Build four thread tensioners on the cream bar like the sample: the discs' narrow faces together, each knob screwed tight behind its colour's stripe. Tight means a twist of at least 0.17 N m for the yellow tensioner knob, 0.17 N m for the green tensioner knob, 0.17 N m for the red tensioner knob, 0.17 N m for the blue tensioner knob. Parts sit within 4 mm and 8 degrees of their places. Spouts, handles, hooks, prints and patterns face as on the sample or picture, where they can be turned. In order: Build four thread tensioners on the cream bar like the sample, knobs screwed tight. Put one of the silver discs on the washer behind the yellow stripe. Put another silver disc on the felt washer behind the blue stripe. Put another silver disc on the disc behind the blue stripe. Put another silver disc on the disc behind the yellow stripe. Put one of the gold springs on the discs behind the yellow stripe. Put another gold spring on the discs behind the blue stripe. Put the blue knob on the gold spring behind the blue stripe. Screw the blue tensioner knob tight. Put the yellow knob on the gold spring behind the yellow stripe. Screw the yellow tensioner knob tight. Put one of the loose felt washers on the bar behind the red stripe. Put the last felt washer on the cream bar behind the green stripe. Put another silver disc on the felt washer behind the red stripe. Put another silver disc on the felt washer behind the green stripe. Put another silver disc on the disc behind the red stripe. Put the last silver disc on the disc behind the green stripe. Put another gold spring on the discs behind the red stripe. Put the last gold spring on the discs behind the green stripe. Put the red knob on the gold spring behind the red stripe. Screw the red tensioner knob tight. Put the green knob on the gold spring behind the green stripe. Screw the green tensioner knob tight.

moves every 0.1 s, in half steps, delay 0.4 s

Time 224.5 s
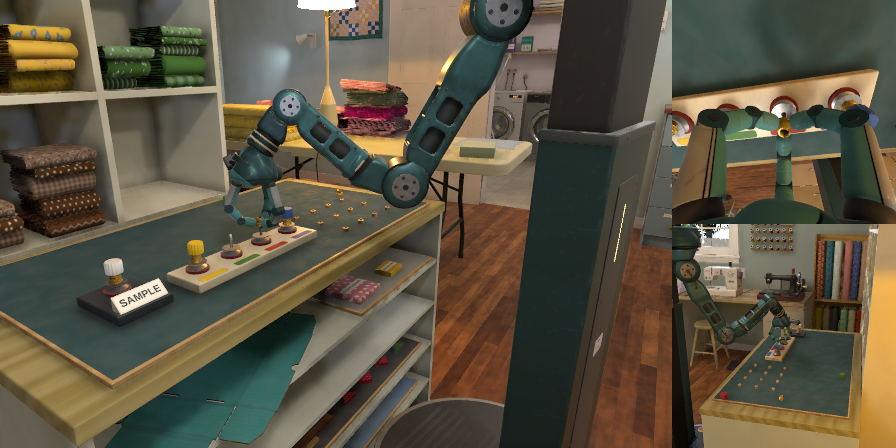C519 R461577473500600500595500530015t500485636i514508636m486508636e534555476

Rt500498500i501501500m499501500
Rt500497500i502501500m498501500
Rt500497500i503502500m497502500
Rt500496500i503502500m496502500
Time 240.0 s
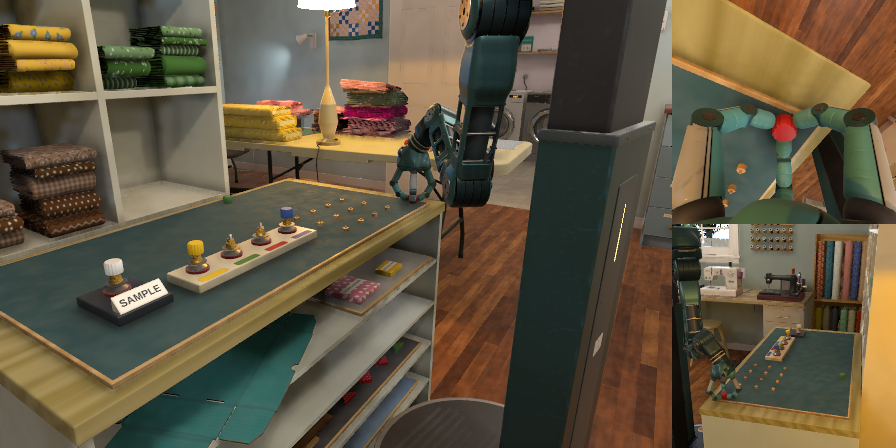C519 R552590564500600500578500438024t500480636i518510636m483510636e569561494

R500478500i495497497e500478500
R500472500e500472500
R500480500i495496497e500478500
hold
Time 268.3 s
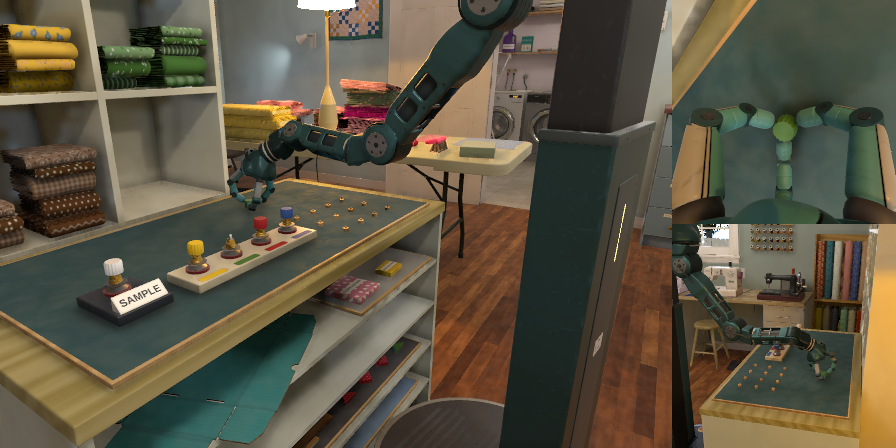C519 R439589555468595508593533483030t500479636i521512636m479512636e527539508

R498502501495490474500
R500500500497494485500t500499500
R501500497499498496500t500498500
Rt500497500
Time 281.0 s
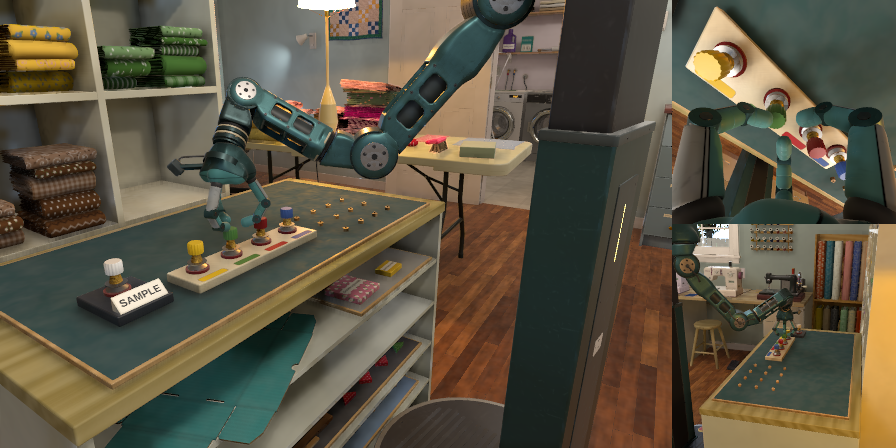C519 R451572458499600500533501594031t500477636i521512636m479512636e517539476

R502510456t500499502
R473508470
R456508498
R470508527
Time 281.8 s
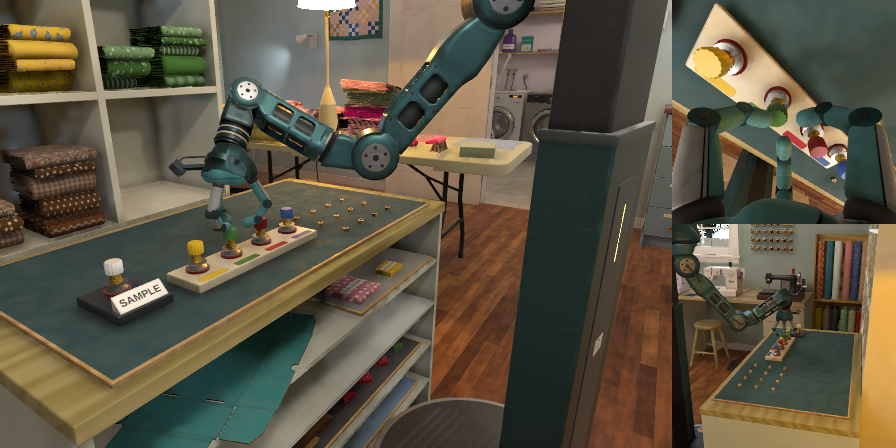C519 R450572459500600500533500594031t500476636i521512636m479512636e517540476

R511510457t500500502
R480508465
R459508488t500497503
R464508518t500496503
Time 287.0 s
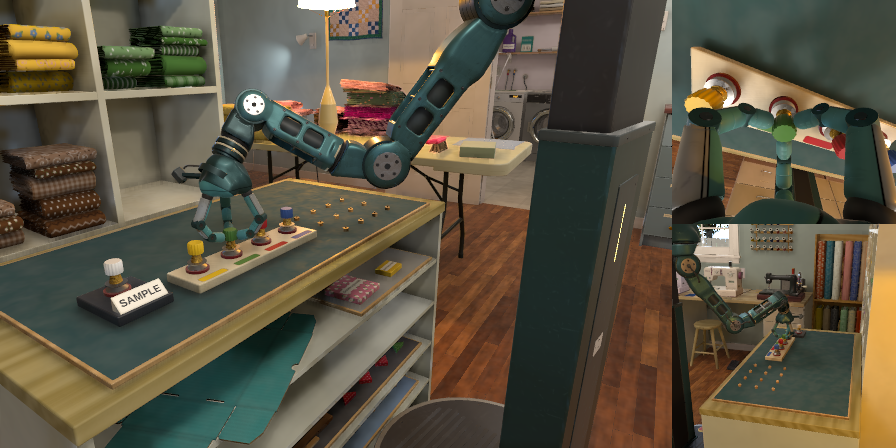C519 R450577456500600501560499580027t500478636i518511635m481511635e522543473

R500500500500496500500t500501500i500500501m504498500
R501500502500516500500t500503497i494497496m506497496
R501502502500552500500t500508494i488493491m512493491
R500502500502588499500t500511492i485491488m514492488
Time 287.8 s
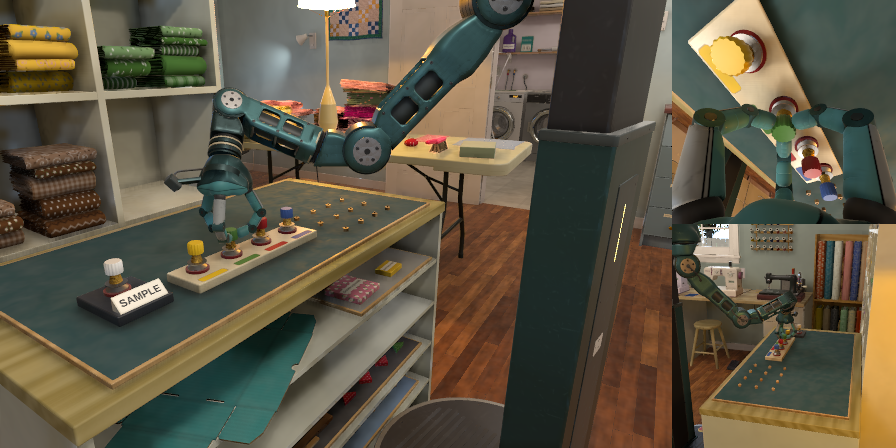C519 R450577456500600500505500600021t500481636i516510636m483510636e515538474

R500498500498562501500t500503498i496497497m505497497
R499498498500530500500t500499500i501500500m500500499
R499498498501506502500t500499500i502501500m499500500
R497498499501486502500t500498500i502501500m498501500
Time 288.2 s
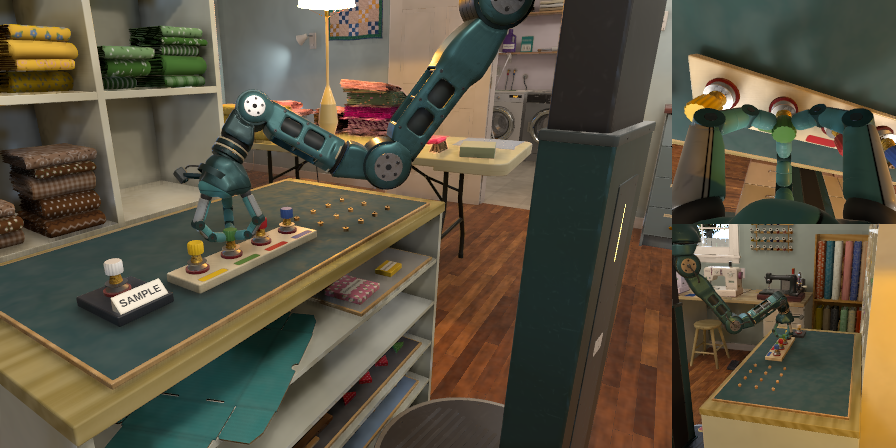C519 R450577456501600501572499569020t500482636i516509636m484509635e524545472

R500500500502450499500t500498500i502501500
R500500500501418497500m499501499
R500500500499402498500
R500502500497398499500t500499500m499500500
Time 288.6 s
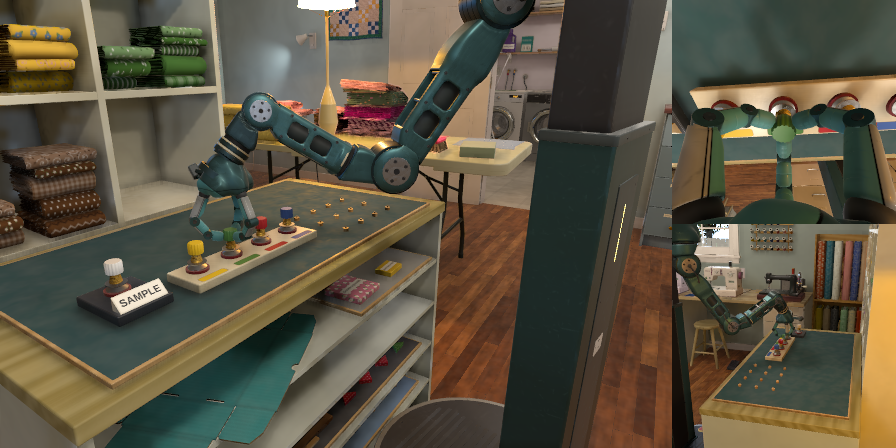C519 R450577456500600500592500538023t500480636i517510636m482510636e526546470

R498500501498398501500t500499500i501501500
R498498501500406500500t500503500i498499500m501499501
R500498500500436500500t500505500i496498500m503498501
R500500500500472500500
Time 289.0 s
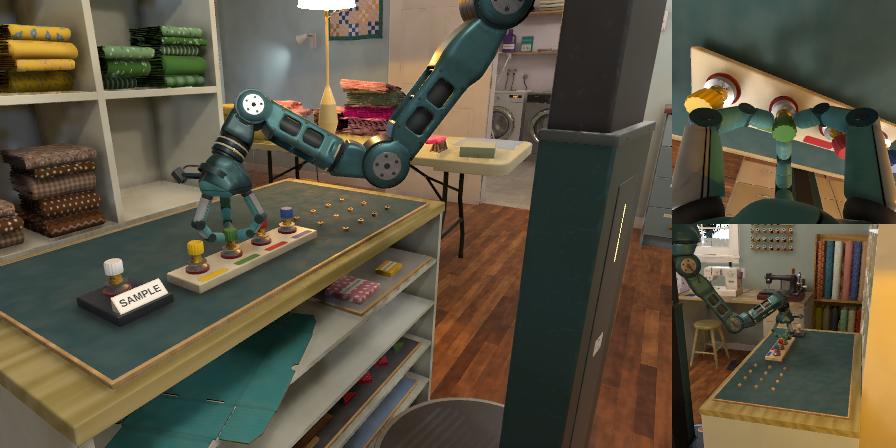C519 R450577456500600501560499580027t500478636i519511636m481511635e522543473

R501500502500496500500t500499500i496498500m500500501
R501500502500516500500t500504497i495497496m506497496
R501502502500552500500t500509494i488493491m513493491
R500502500500588500500t500510493m513492490
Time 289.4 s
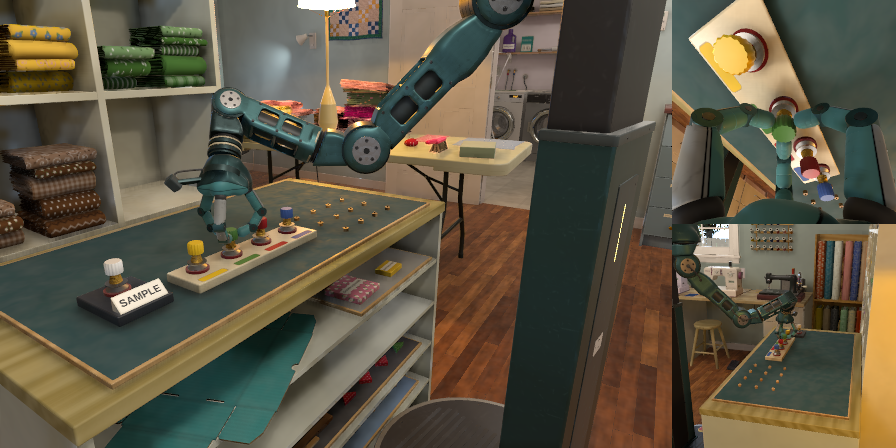C519 R450577456500600500499500600025t500480636i518510636m482511636e513537474

R501500502500604500500t500509494i488493491
R500498500500606500500t500511493i486492490m514492489
R500498500500608500500t500512492i485491489m515491489
R500498500501600502500i484491488
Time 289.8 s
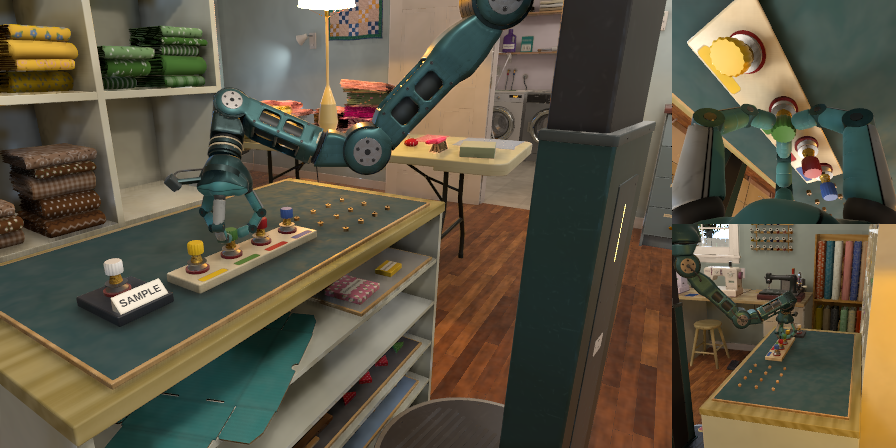C519 R450577456500600500513500599021t500482636i516509635m483510636e515538474

R499498498499562503500
R497498499499524503500
R497498499
hold
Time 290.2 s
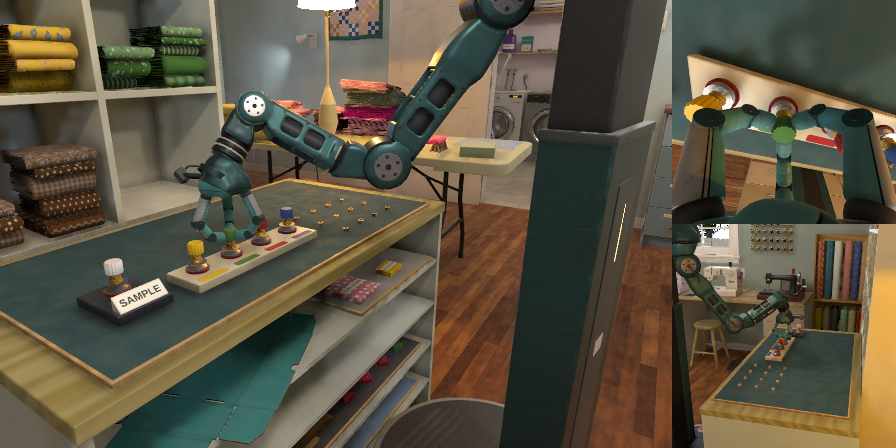C519 R450577456501600500579499561021t500481636i516509635m484509635e524545472

R500500500500500500500
hold
hold
hold
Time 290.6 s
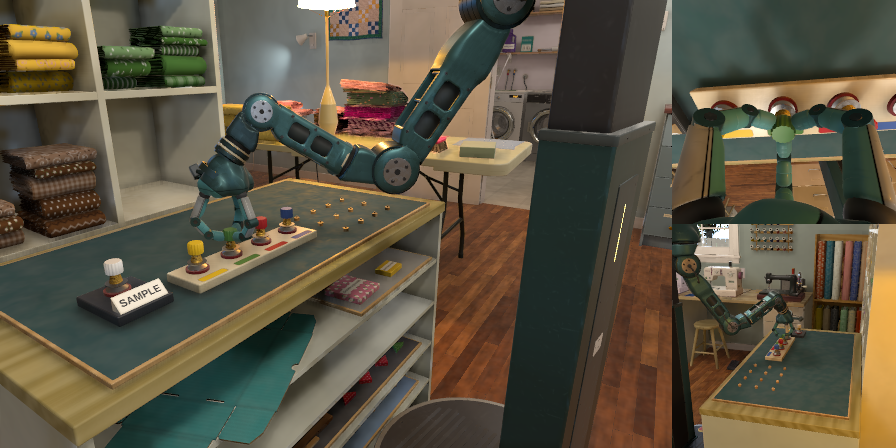C519 R450577456500600500593500537020t500481636i516509635m484509635e526546470

Rt500511493i487492490m513492491
Rt500505497i494496496m506496496
R497498499500502500500t500499500i500500501m500500501
Ri501501500m499501500
Rt500498500i502501500m498501500
R499500498500502500500t500498499i502501499m498501499
Rt500497499
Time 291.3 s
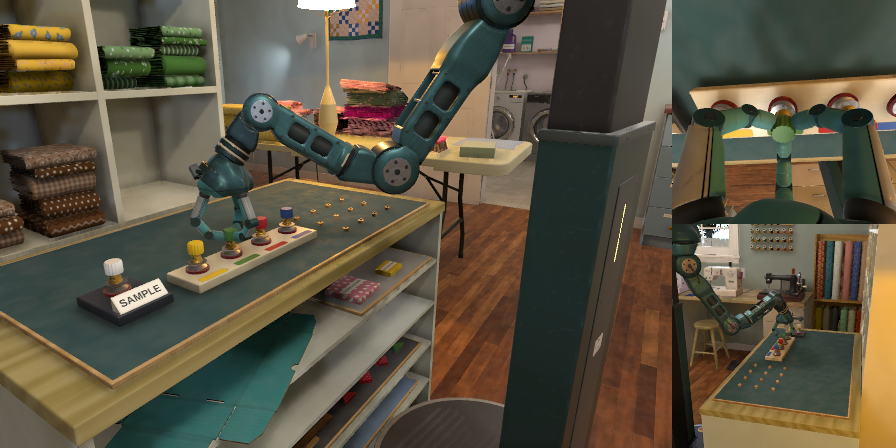C519 R450577456500600500593500538021t500481636i516509636m484509635e526546470

Rt500498500i501501500
hold
hold
R500484500t500496500i504502500m496502500
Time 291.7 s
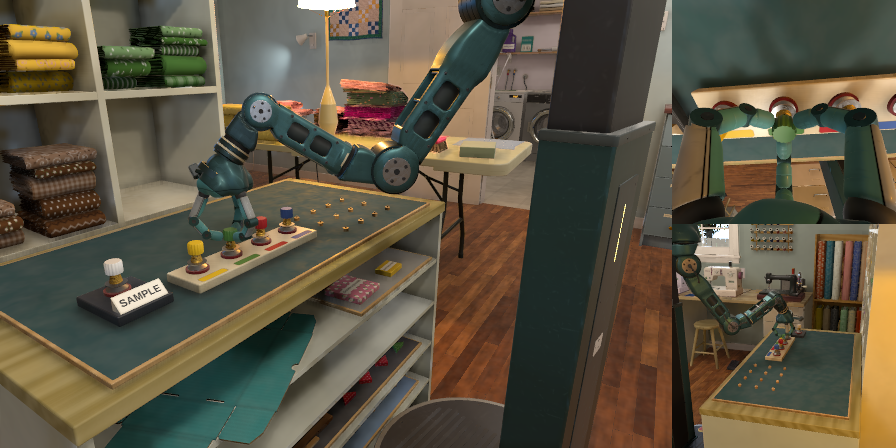C519 R450577456500600500593500536026t500479636i518510636m481511636e526546470

R500466500t500490501i509505501m491505501
R500442500500496500500t500488505i512507506m489507507
R500422500500494500500t500492504m491505506
R499410503502490499500
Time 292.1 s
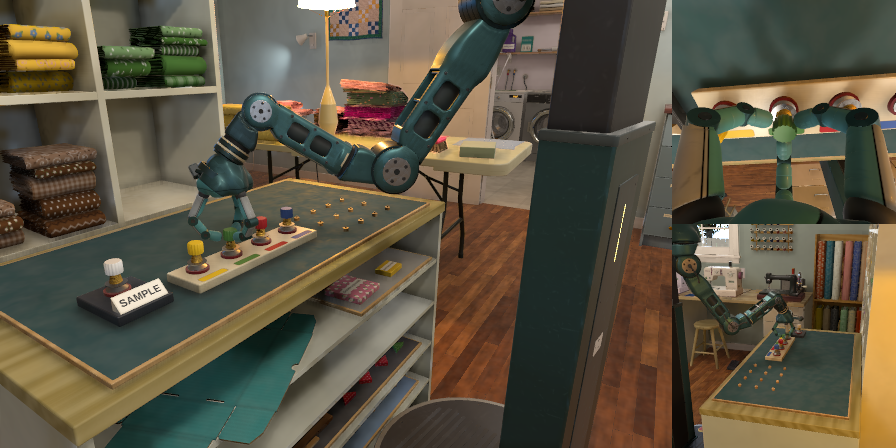C519 R450577456500600500593500536028t500477636i519511636m481511635e526546470

R501408502502486499500
R500416500500484500500
R500432500499486498500
R500452500499488498500
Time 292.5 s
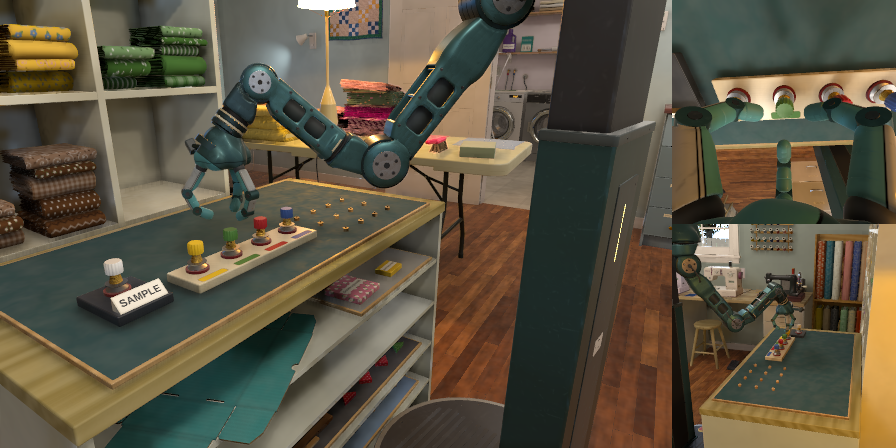C519 R450563456500600500592500539053t500465640i530517641m470517641e522543469

R500468500500492500500
R500484500500496500500
hold
hold
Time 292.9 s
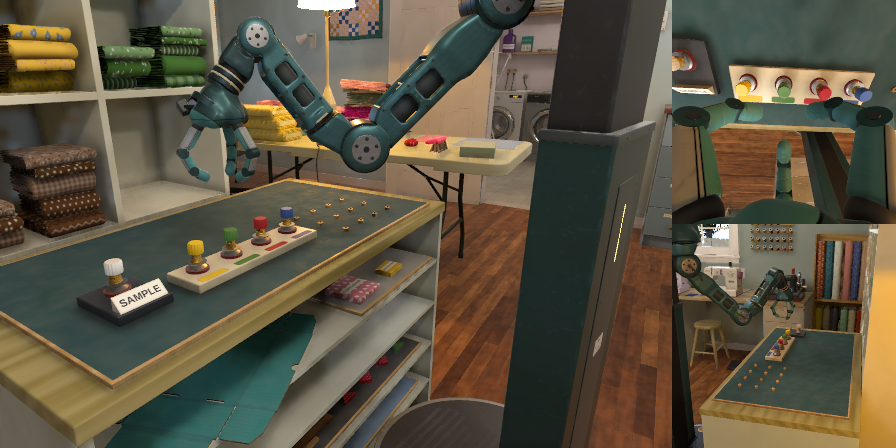C519 R450547456500600500588500548054t500465640i531518642m469518641e512536469

hold
R500506500500494500500t500506496i496497495m505497495
R500514500500488500500i491495495m509495495
R500526500500480500500t500504497i491495496m509495496
R500534500500472500500t500505499i498499498m502499498
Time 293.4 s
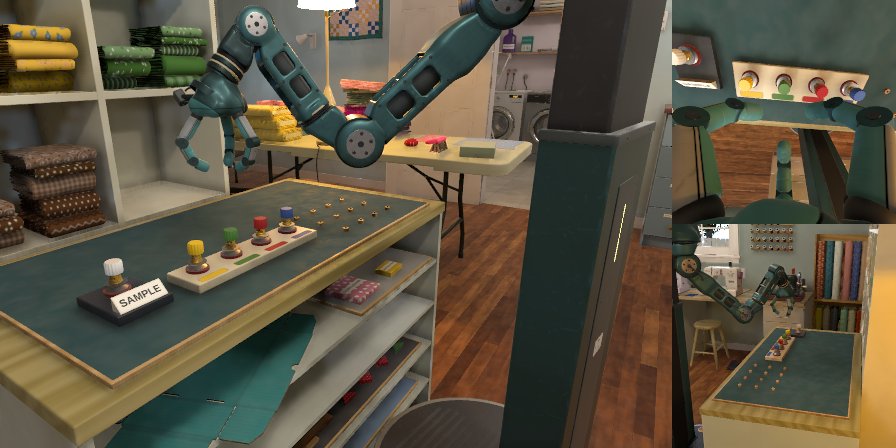C519 R450543456500600500585500552054t500465640i531518642m469518641e510533469

R500540500500468500500t500503501i499499499m501500499
R500542500500466500500t500499501i495497497m505497497
R500544500500464500500t500495500i498499500m502499500
R500544500500464500500t500501499
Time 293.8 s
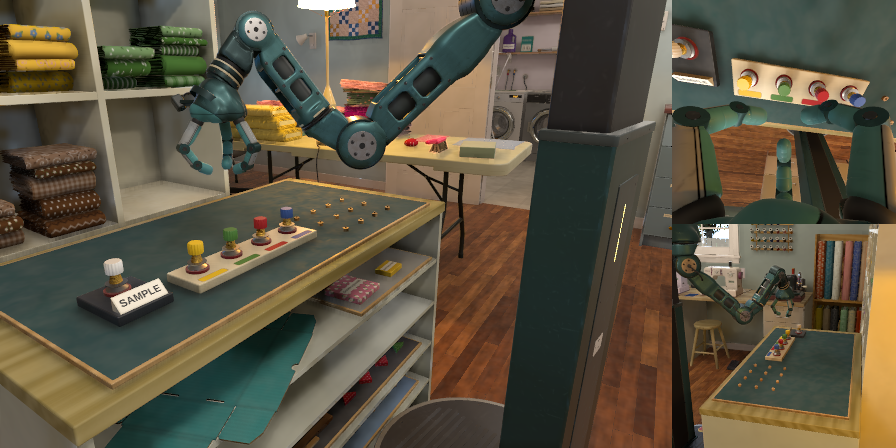C519 R450546456500600500581500559040t500470637i524514637m476514637e511534470

R500544500500464500500t500506497i497498499m502499499
R500544500498464501500t500512495i491495494m509495494
R501544502498464501500t500501500i499500500m501500500
R501542502500464500500t500499502i503502502m497502502
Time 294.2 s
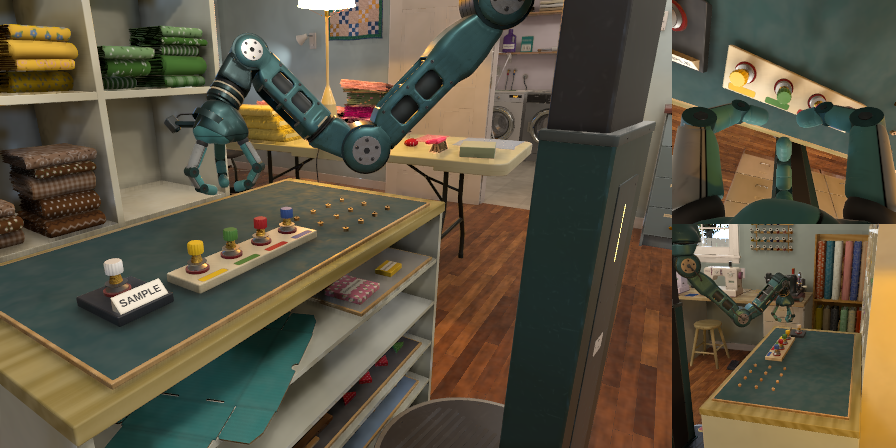C519 R450554456500600500565500576035t500472637i521512635m479512635e514537472

R500542500500464500500
R500542500500466500500m497502502
R500536500500470500500
R500528500500476500500t500503500i498499500m502499500
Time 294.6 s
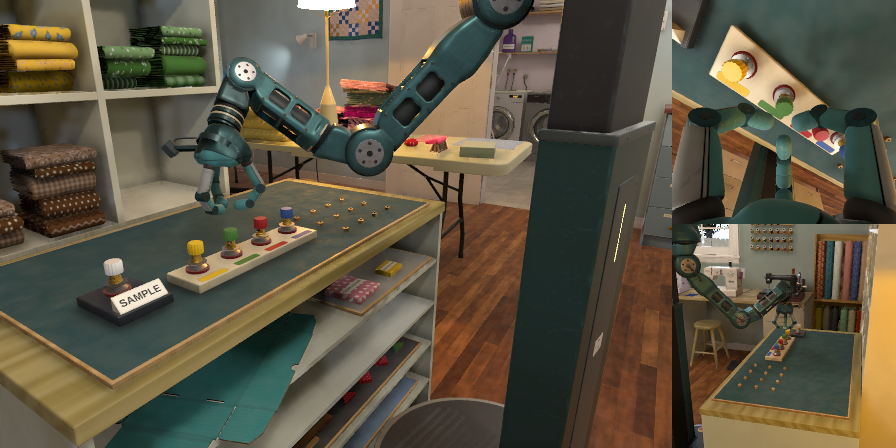C519 R450565456500600500539500592022t500479634i516509633m484509632e515538474

R500520500500484500500t500506500i496498500m504498500
R500512500500490500500
R500506500500500500500t500504500i496498500m504498500
R500502500500516500500t500498500i496498500m504498500
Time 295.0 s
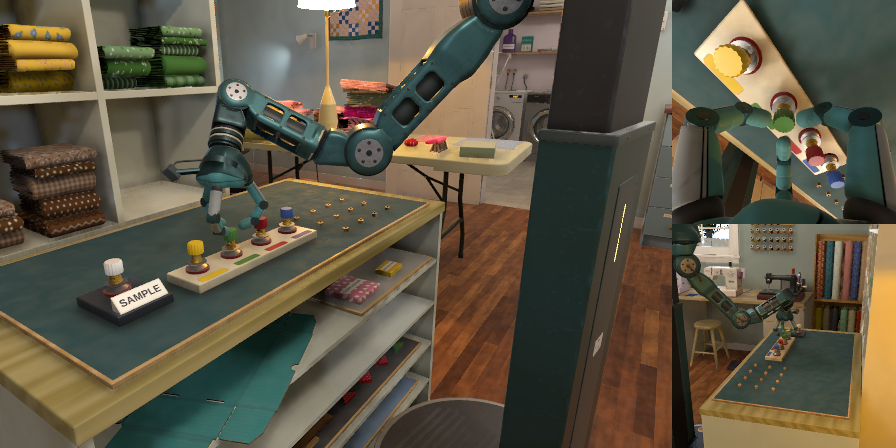C519 R450574456500600500514500599032t500476636i521512636m479512636e515538474

R501500502500548500500t500500499i498499499m502499499
R501502502500580500500t500506496i492495494m509495494
R502502499500594500500t500512493i486492489m515492489
R501498497500596500500
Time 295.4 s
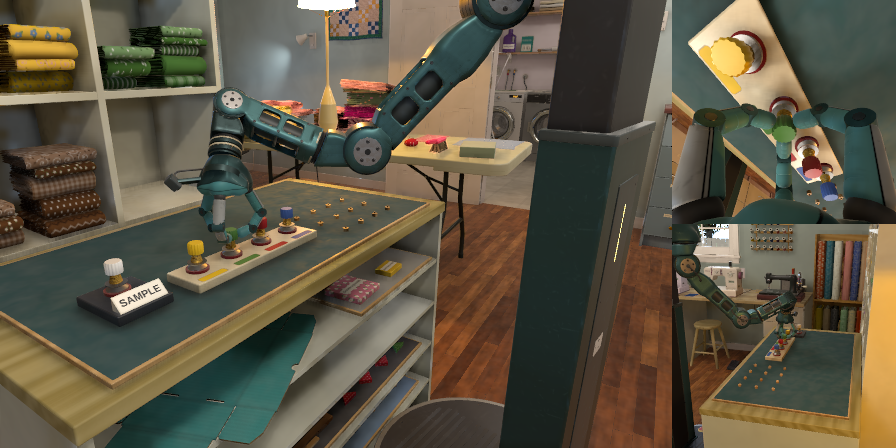C519 R450577456500600500506500600023t500481636i517510636m482510636e514538474

R497498499500598500500t500512492i486492489m514492489
R500498500500592500500i484491487m515491488
R499498498501558502500i485491488
R499498498501522502500
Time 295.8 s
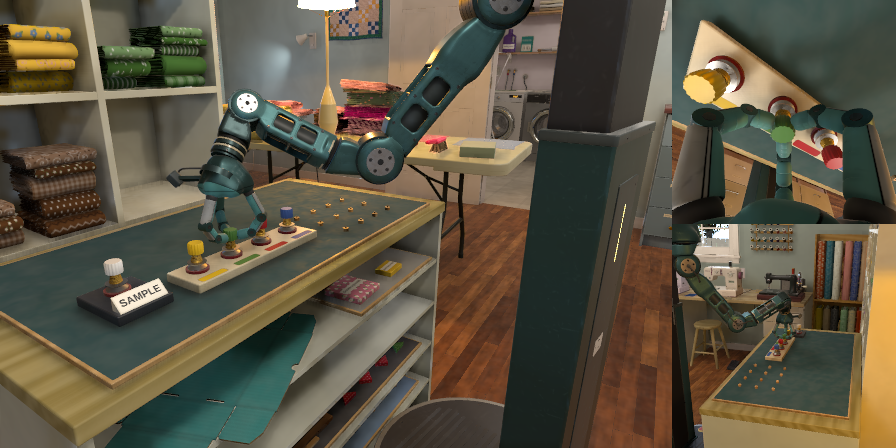C519 R450577456500600500555500584021t500481636i516509635m484509635e521543473

hold
hold
Rt500506496i492495495m509495495
Rt500499500i499500500m501500500
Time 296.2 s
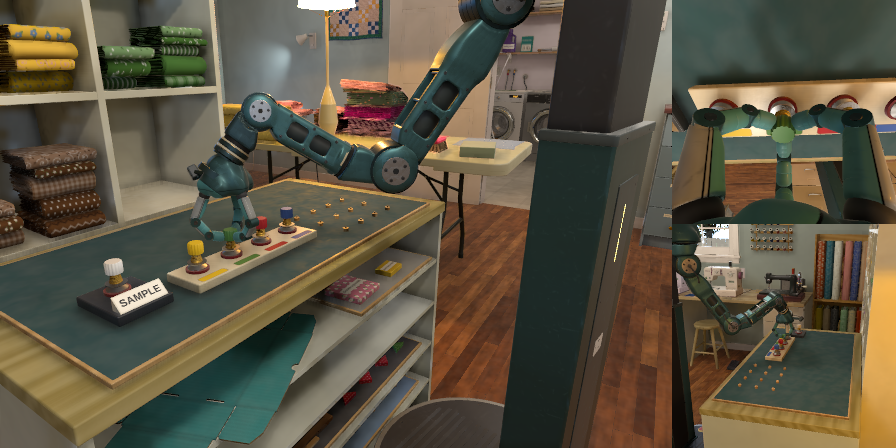C519 R450577456501600500592499538020t500481636i516509635m484510636e526546470

Ri501500500m499500500
Rt500498500i501501500m498501500
Rt500498500i502501500m498501500
Rt500498500m498501500
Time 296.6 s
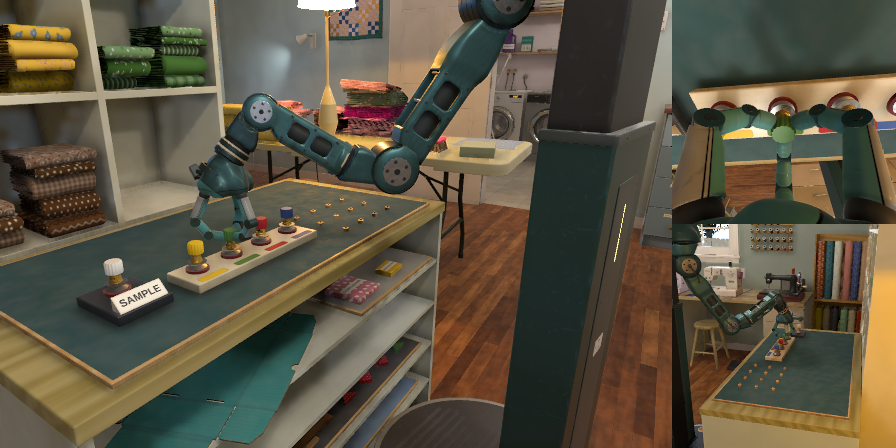C519 R450577456500600500593500536020t500481636i516509635m484509636e526546470

Ri502501499m499501499
hold
Rt500499500
Ri501500501m500500501
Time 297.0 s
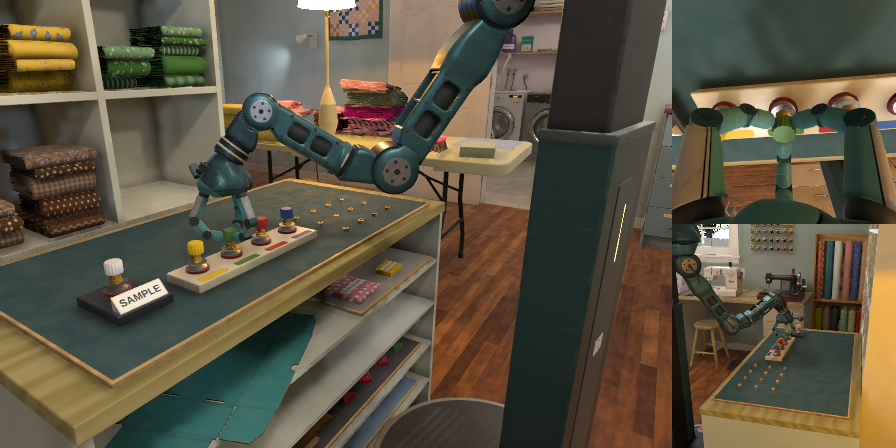C519 R450577456500600500593500536025t500479636i517510636m481511636e526546470

R500500500
Rm500500501
hold
R500492500t500494500i505503500m495503500
R500476500t500489502i510506503m490506503
R500454500500498500500t500489504i511506505m489506505
R500432500500496500500t500493504
R500416500500492500500i504502503
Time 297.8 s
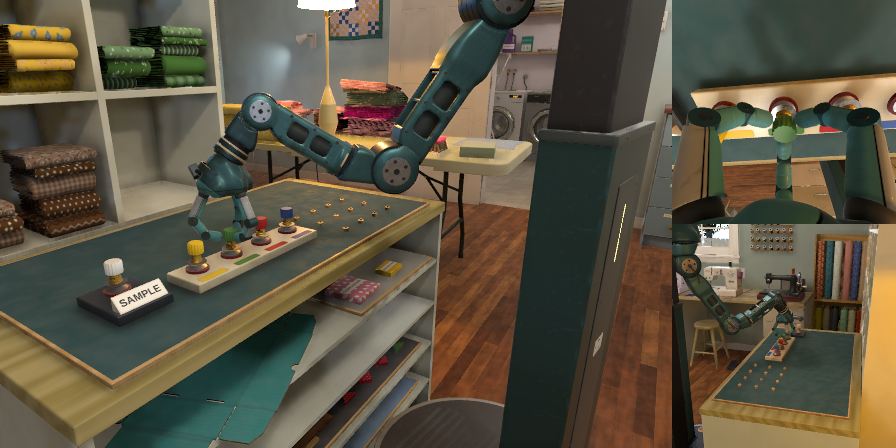C519 R450577456500600500593500536029t500477636i520511636m480511636e526546470

R500406500500488500500
R500410500500484500500
R500424500499484498500
R500442500501486497500
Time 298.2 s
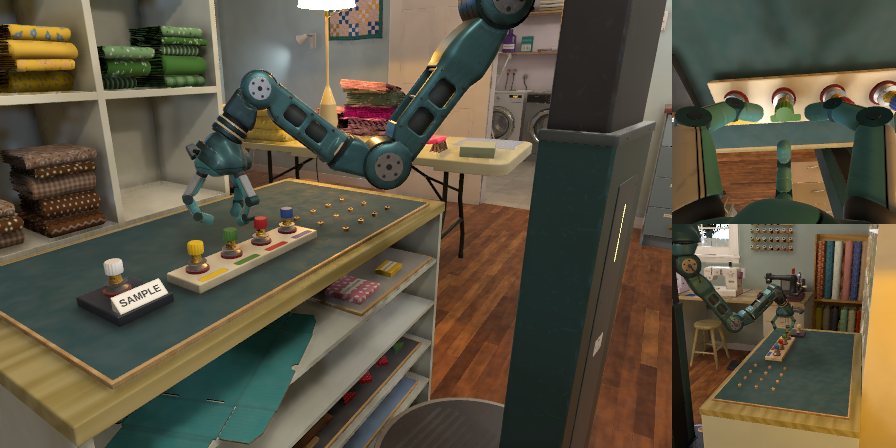C519 R450568456500600500593500538052t500466640i530517640m470517641e523544469

R498458501502490499500t500499501
R498476501500494500500
R501490502
hold
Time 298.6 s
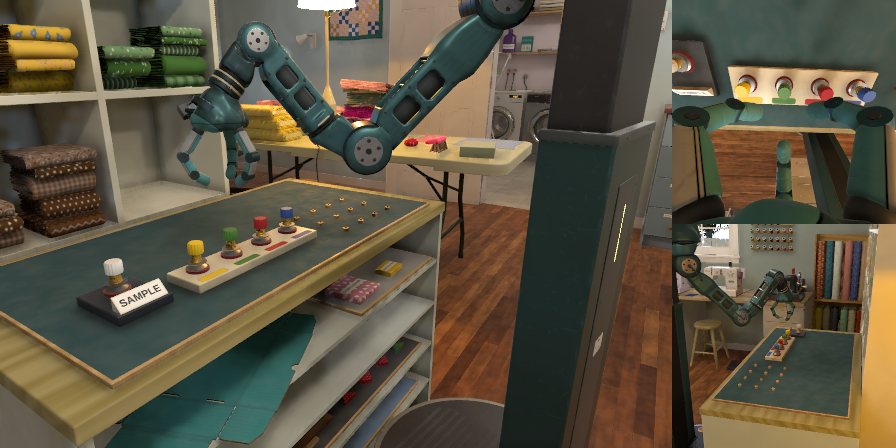C519 R450547456500600500588500548055t500465641i531518642m469518641e513536469

hold
hold
hold
hold
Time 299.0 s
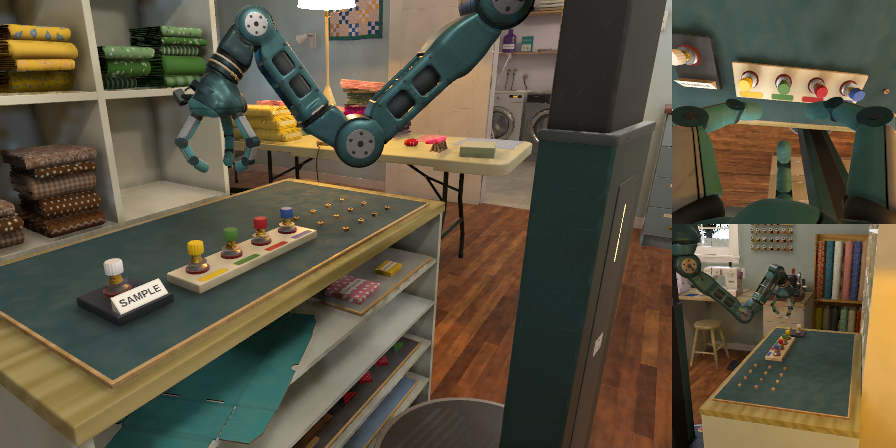C519 R450543456500600500585500552055t500464642i531518642m469518641e510533469

hold
hold
hold
hold
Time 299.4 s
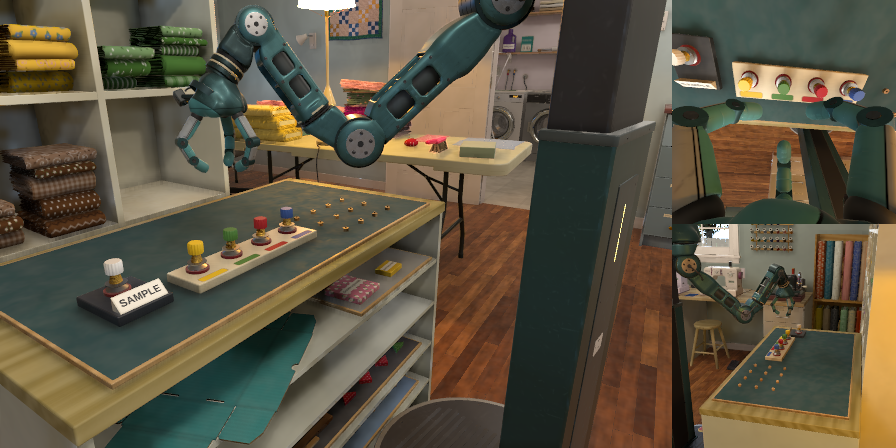C519 R450543456500600500585500552055t500464642i531518642m469518641e510533469

hold
hold
hold
hold
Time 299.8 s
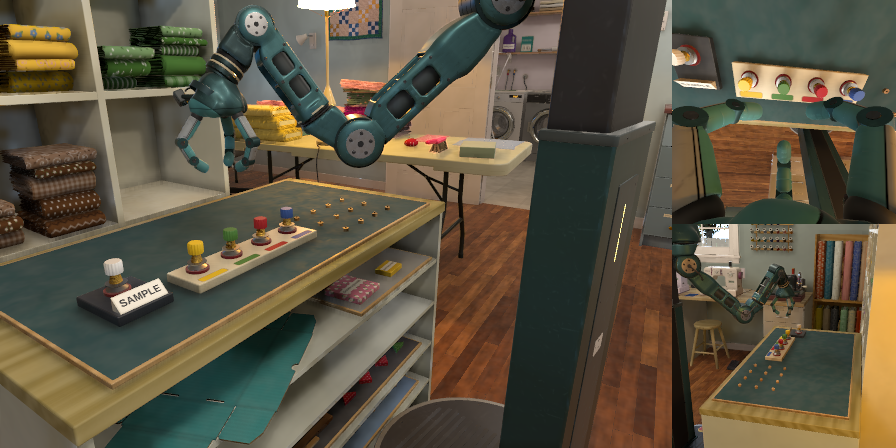C519 R450543456500600500586500552055t500464642i531518642m469518641e510533469

done
